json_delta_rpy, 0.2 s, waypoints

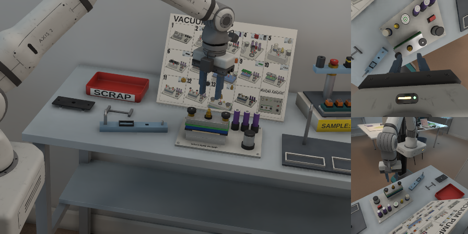R 449 -520 163, 0 -1 -100, -51 -86 1, 40. Base. Camera -1063 -480 863, 89 3 -46, 7 -99 7

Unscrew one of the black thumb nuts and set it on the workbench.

{"arm": {"position": {"x": -1.7, "y": -15.2, "z": -10.2}}}
